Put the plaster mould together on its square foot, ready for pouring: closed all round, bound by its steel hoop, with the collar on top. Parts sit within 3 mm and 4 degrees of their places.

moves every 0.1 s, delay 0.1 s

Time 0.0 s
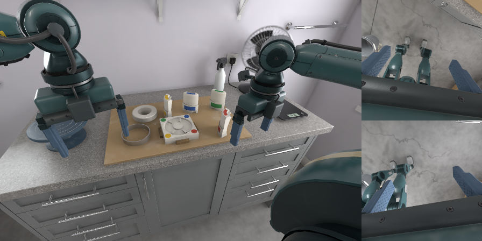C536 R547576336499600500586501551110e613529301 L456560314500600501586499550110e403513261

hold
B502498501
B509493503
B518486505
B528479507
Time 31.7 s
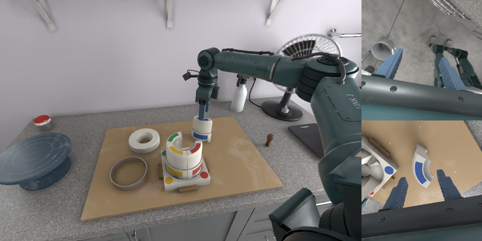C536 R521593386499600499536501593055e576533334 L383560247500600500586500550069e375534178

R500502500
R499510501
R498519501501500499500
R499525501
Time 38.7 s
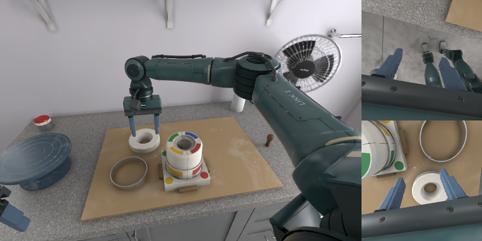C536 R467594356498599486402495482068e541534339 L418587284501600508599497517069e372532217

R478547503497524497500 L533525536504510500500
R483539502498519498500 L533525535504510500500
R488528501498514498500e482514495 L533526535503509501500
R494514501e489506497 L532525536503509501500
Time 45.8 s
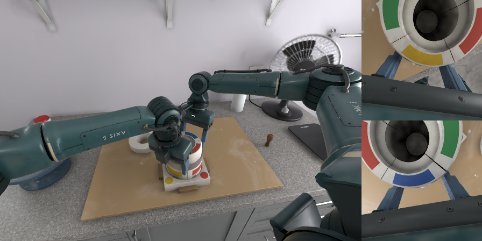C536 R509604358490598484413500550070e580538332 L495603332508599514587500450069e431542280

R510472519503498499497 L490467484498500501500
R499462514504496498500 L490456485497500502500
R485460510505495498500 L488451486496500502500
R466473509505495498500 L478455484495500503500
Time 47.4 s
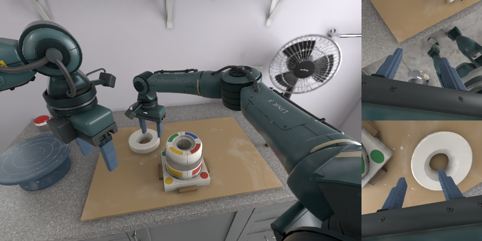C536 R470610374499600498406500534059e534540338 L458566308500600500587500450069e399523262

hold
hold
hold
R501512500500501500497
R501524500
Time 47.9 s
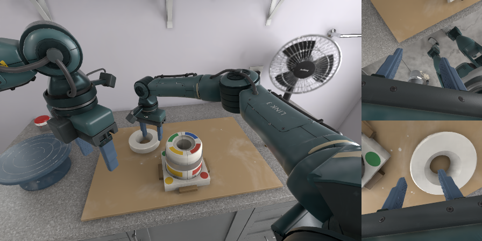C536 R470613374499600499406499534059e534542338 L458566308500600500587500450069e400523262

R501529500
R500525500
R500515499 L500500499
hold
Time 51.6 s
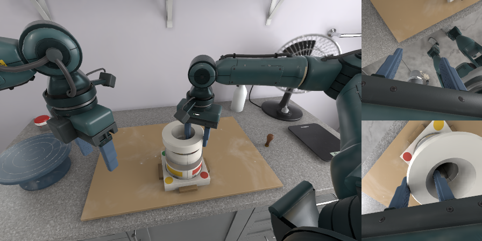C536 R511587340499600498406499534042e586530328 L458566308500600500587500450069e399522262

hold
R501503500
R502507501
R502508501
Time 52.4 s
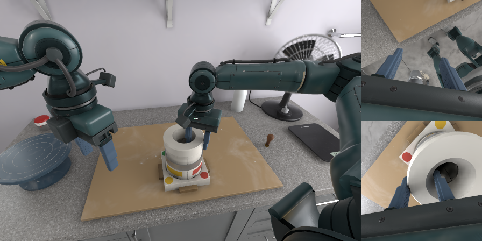C536 R512591341499600498406500534042e586531328 L458566308500600500587500450069e400522262

hold
hold
R500501499500500500512
hold
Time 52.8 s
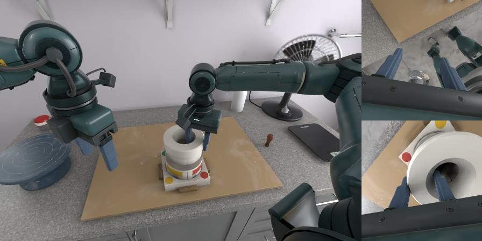C536 R512591341499600499406499534043e586531328 L458566308500600500587500450069e400522262

hold
hold
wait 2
R500486500
R501472501500500500505
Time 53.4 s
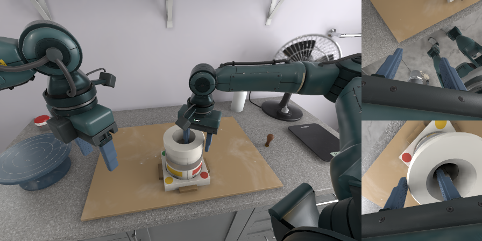C536 R512591341499600499406499534054e586532328 L458566308500600500587500450069e400522262

R507461505
R517460509500500500518
R530468517
R541480523499500500516e524501483
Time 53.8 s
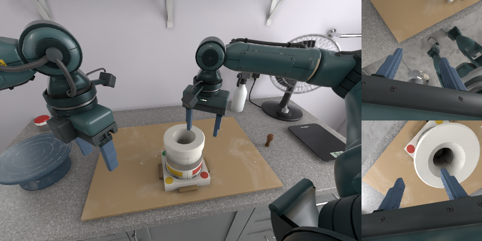C536 R516576343499600499406499534072e589529326 L458566308500600500587500450069e400522262

R547485526
R546487525500500500509
R537489520
R527492515
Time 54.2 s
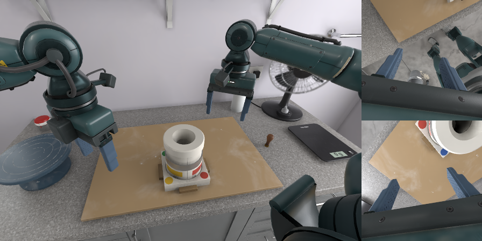C536 R534570354498600498406499534090e599531319 L458566308500600500587500450069e399522262

R514496508500500499500
R505499503
hold
hold
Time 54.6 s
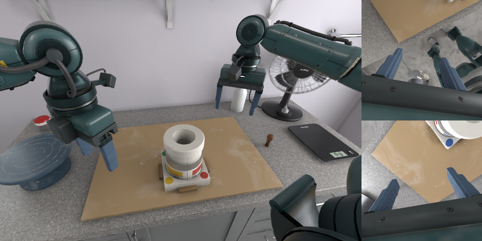C536 R540568357499600498406499534090e601532317 L458566308500600500587500450069e399522262

hold
hold
hold
hold
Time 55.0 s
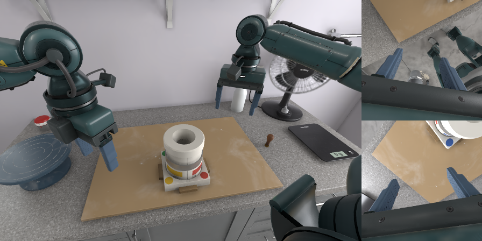C536 R540568357499600499406499534090e601532317 L458566308500600500587500450069e400522262

hold
hold
hold
hold
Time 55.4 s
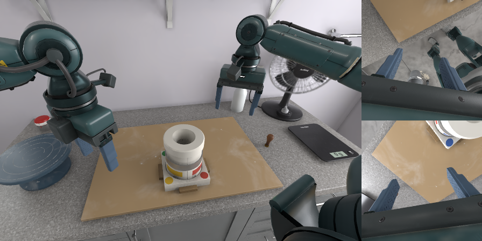C536 R540568357499600499406499534090e601532317 L458566308500600500587500450069e400522262

done
